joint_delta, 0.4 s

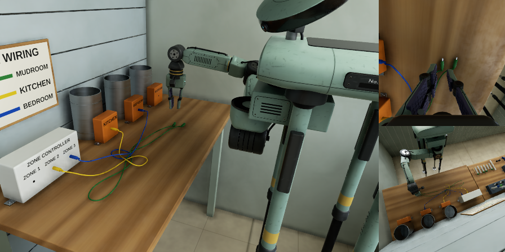R joints 90 107 -84 91 107 -96 84, 621 -358 947, 0 0 -100, -99 -16 0, 22. Torso joints 619. Base. Camera 157 811 1432, 28 -86 -43, -94 -33 5

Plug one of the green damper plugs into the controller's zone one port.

R498462457543461550530515 T499 B500500500
